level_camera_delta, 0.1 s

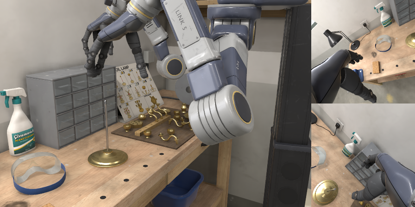R -205 120 1105, 0 100 0, -96 0 28, 75, tips 15 1 125, 24 90 126, 6 93 125, -10 40 66, -21 39 60. L -83 123 694, 0 100 0, 96 0 -28, 96, tips 15 12 123, 21 -106 124, 4 -106 125, -13 -107 122, -28 -104 102. Base. Camera 536, 0 28 96, 100 0 0

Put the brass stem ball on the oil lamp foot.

R511536550500500500484t500508500i500495500m500491500r500500501l501500500 L501500500500500500500 B500500500
